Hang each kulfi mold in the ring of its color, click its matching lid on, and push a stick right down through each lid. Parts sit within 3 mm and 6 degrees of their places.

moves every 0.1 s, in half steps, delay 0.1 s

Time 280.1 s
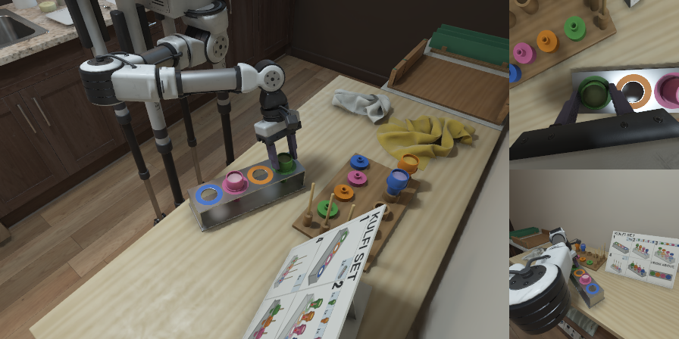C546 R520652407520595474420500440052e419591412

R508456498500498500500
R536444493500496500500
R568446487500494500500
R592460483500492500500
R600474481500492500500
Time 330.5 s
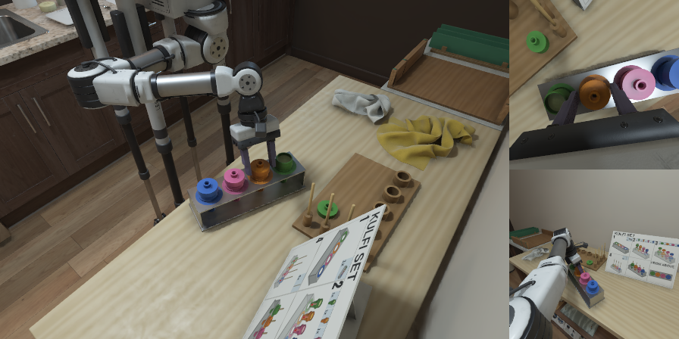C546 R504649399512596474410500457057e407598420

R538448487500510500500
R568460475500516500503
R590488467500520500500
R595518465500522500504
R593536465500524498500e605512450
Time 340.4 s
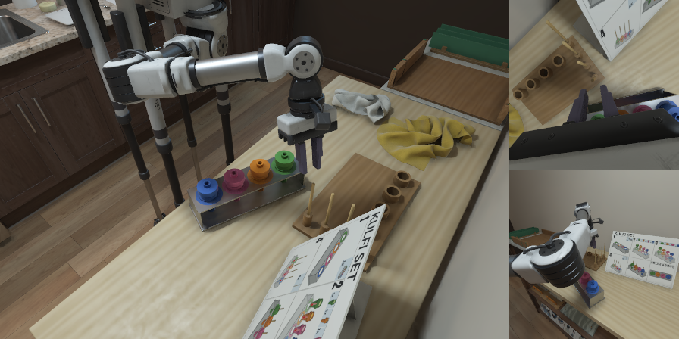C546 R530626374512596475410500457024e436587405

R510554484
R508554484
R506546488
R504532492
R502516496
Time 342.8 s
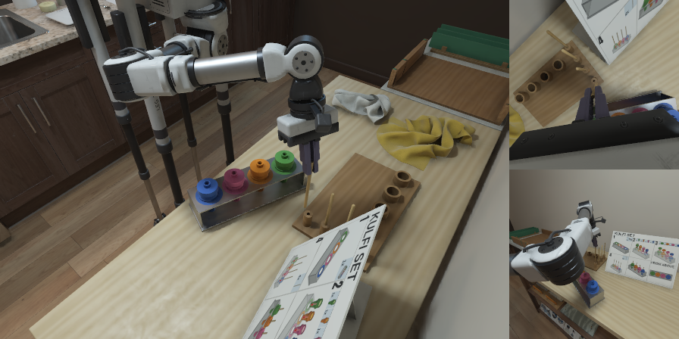C546 R525621372511596474408500460006e433584407

R396458526500514502500
R390466526502514502500
R388470526502514502500e415502551
R388472526502514500500e415502559
R388474528500516500500e413476579
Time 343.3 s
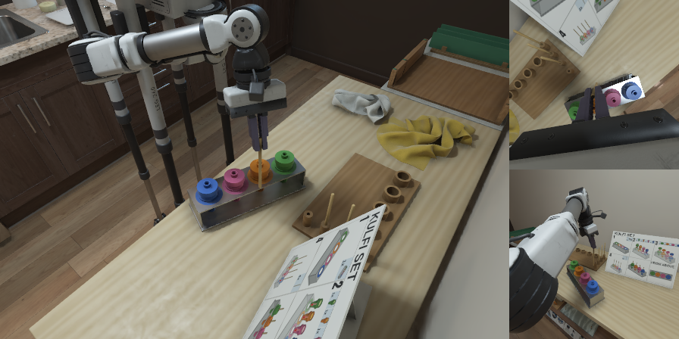C546 R497612378508596473404500472006e411582420

R388478528500516502500e415474587
R390482528500514502500
R408494521502512500500
R432504515502510500500
R464506509
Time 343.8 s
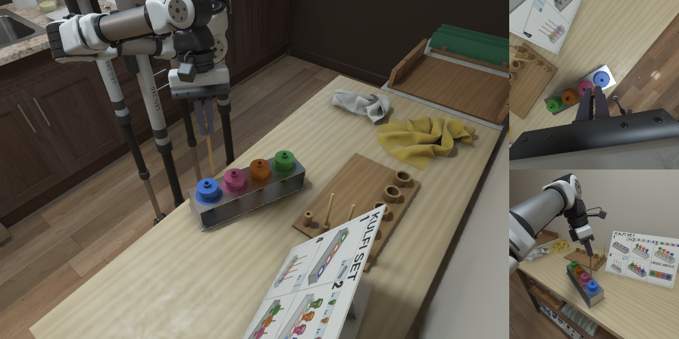C546 R473608385505596472401500483006e393581439

R486502502
hold
hold
R502512490
R502524482
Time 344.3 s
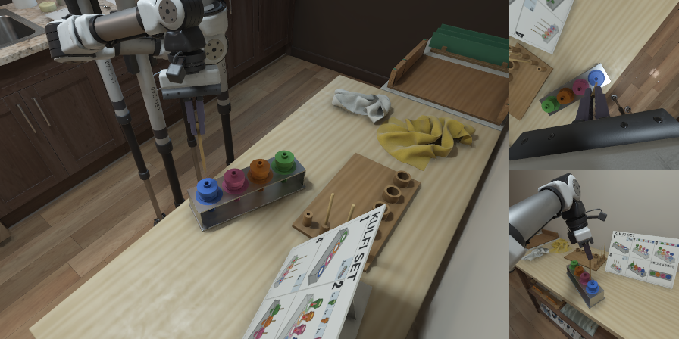C546 R471609384504596473401500484006e393582439

R502530482
R500526490
R500522498
R500524500
R500538498
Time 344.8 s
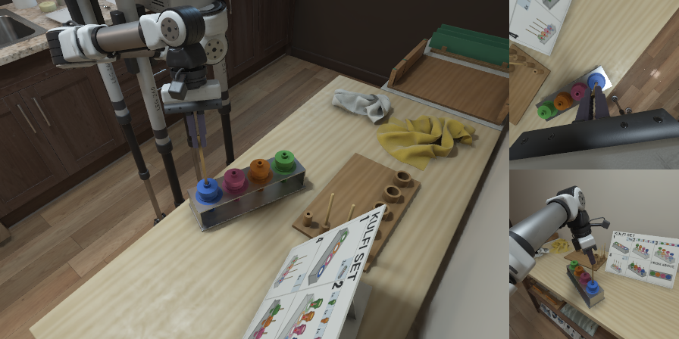C546 R471616382504596473401500484006e392585438

R500554498
R500568498
R500572500
R498566500
R498558500
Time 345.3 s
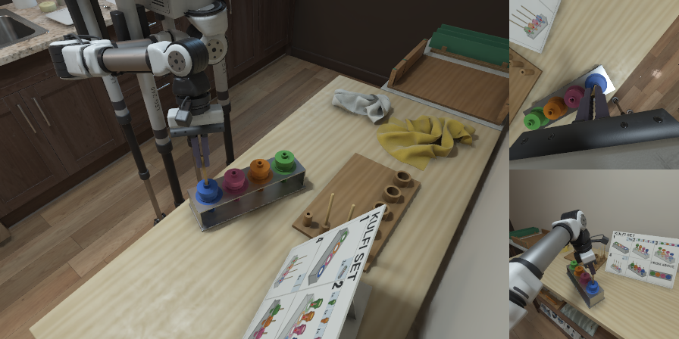C546 R471633382504596473401500484006e390593439

R500544500
R500532500
R500516500
hold
hold
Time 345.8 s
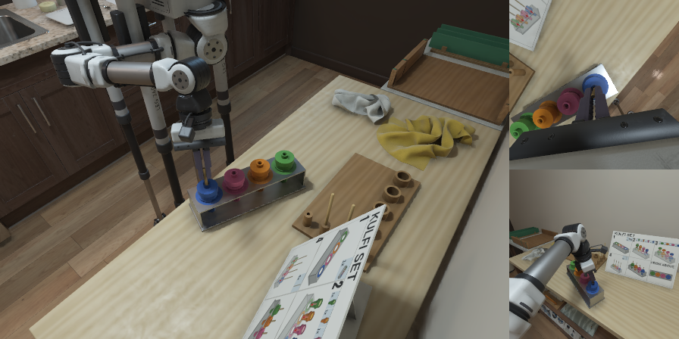C546 R471639382505596472401500484006e389597439

R500506498502500500514
hold
hold
hold
hold
hold
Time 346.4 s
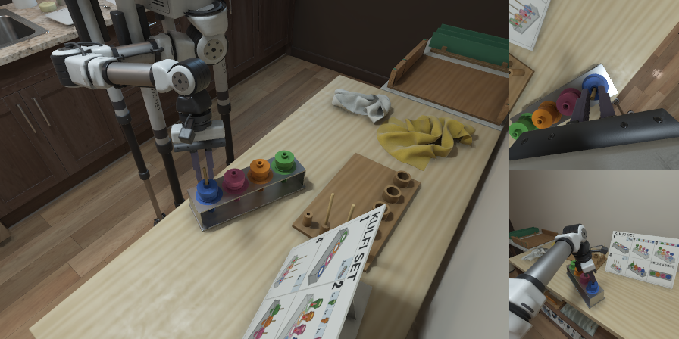C546 R471640382504596473401500484020e389597439

R500494502
R500472500
R502442500
R516414498500498500500
R536404493500494500500
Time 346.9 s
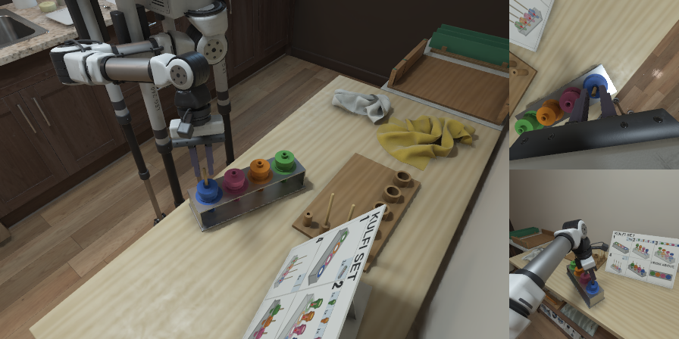C546 R471632382505596473401500484020e391591438

R566418485500490500500
R592444481500486500500
R610470476500484500500
R614490474498484500503
R616504472498484500500
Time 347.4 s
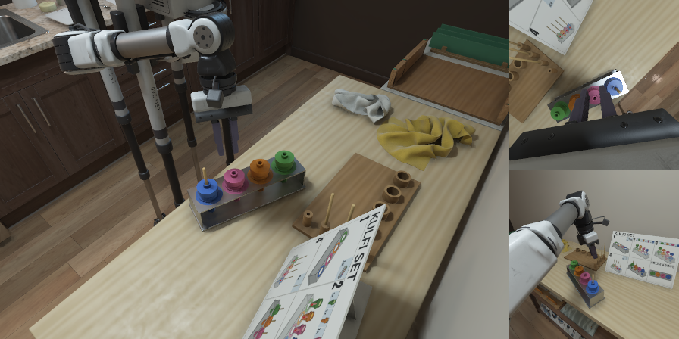C546 R492616377507596474404500473020e409581422

R616512472500484498500e587502437
R616516474500482498500e591508441
R614522474498482498504e591510449
R614524474498484500500
R610526474500484500500
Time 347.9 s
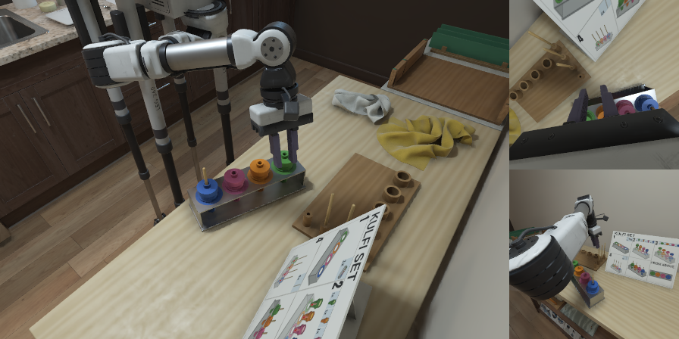C546 R522620370511596475409500459024e433581407

R590530479500486498500
R564532485498490498500
R532520492
R512506496
hold
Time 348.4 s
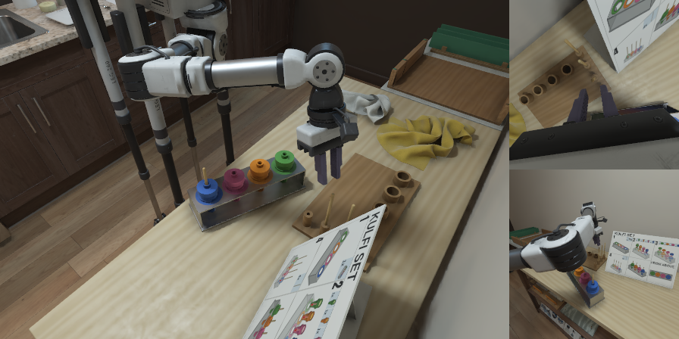C546 R539626366513596475413499451024e445583403

hold
hold
hold
R502520494
R504542490
R508556486
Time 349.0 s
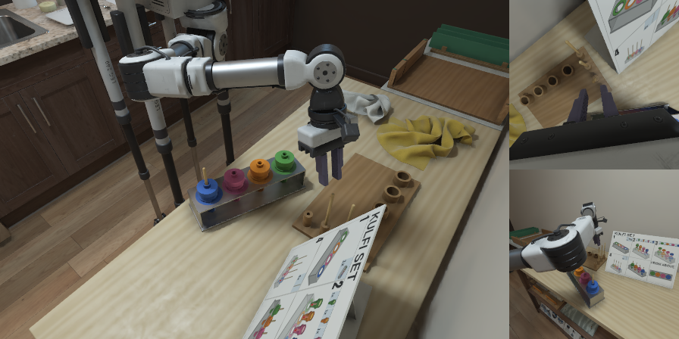C546 R539628365513596475413500451024e445586402

R508554486
R506546488
R504532492
R504516494
hold
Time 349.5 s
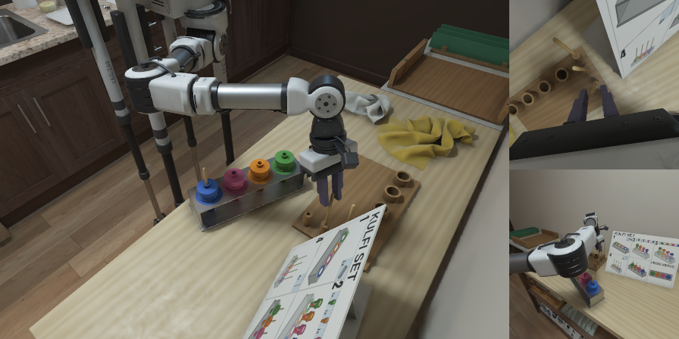C546 R541640362513596475413500451024e446590401

R500500500
R498500502500500500476
R500500500
hold
R500500500
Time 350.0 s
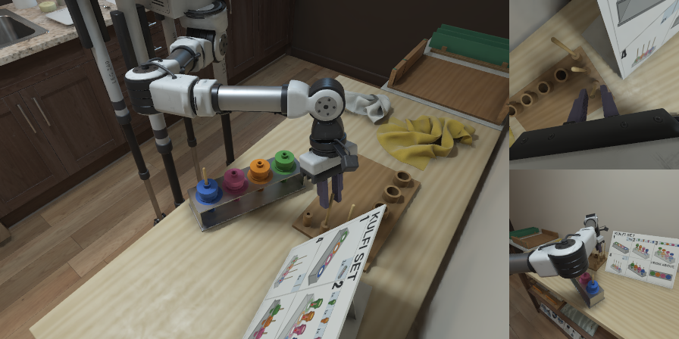C546 R541640362513596475413500451024e447591401

hold
hold
hold
hold
R500476500
R500450500
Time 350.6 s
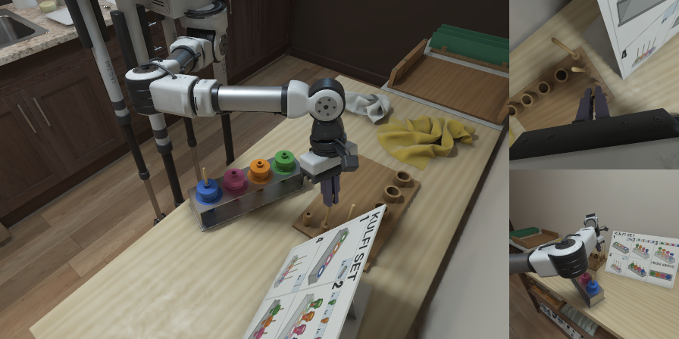C546 R541640362514596475413500451006e446590401

R500432502
R494430504
R470432516500502500500
R440438533500506500500
R415448545500510500500e422480527
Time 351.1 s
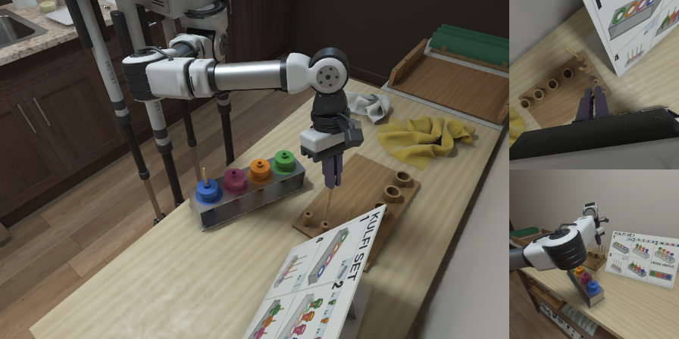C546 R537623364513596475412500452006e442581404

R405458551502510500500
R403468553502510500500
R401472553502512502500
R399474556502512502500
R399474556502512502500
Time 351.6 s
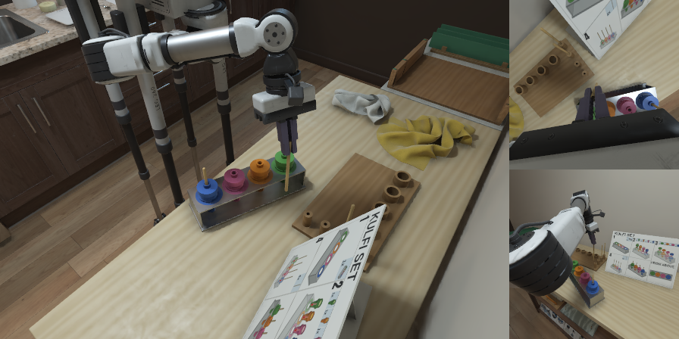C546 R513613378511596474408500461006e419578415

R399478556500510502500
R401482553500510502500
R417494545502510500500
R438504533502508500500
R466506517
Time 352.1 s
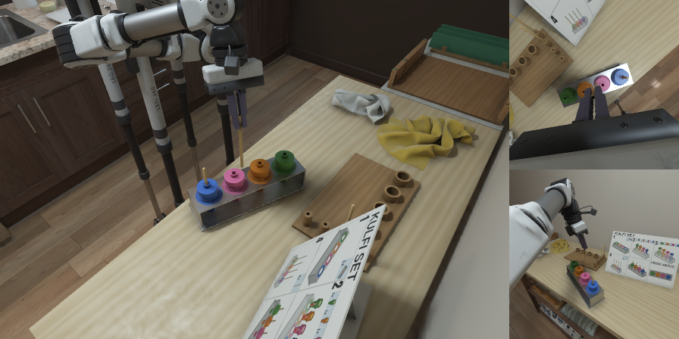C546 R489608391509596473405500469006e400580431

hold
hold
hold
R502514494
R504526486
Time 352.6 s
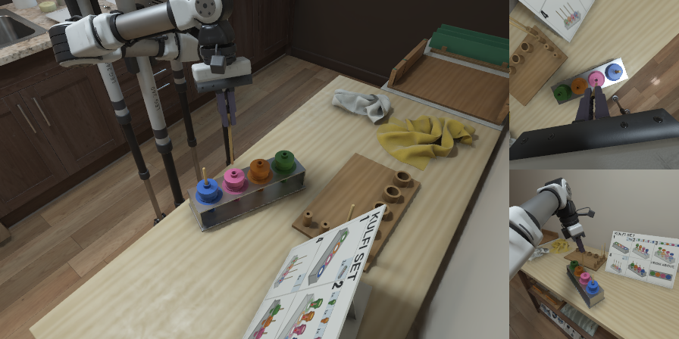C546 R487609392508596473405500470006e399580431

R504530488
R502526494
R502522498
R500524498
R500538498
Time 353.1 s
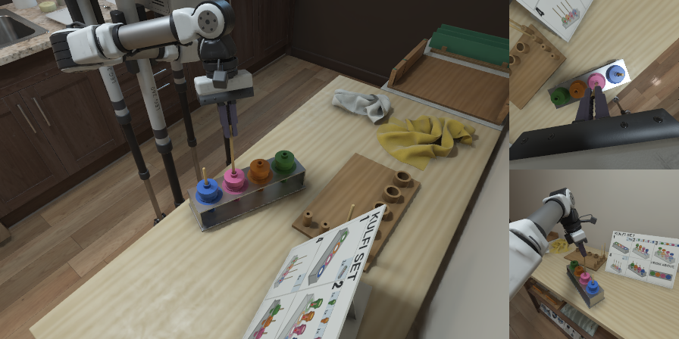C546 R487616390508596473405500470006e399583430

R500556500
R500568500
R500570498e492540498
R498564500e494542498
R500556500e494532500
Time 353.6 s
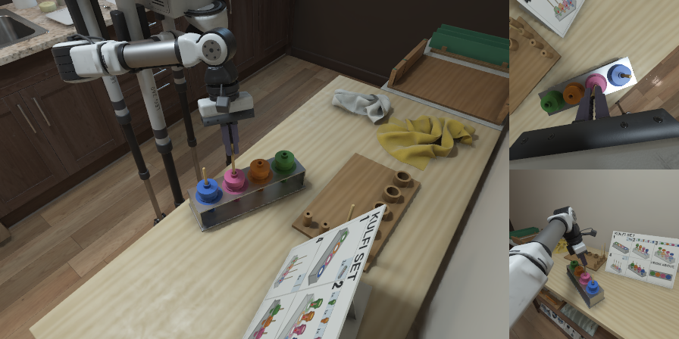C546 R487631390509596473405500470006e397593430

R500544500
R500530500
R500516500
hold
hold
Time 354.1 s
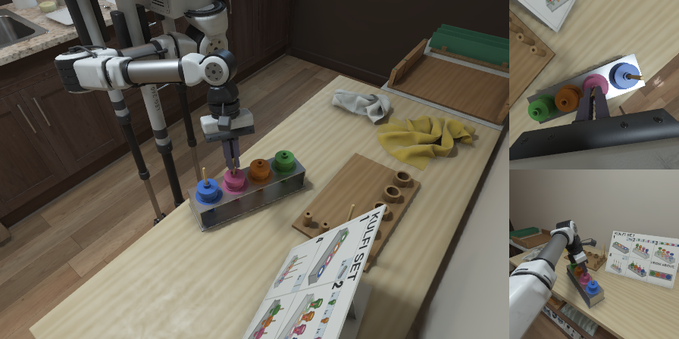C546 R487639390509596473405500470006e396595430

R500506500502500500514
hold
hold
R500506500500500502500
hold
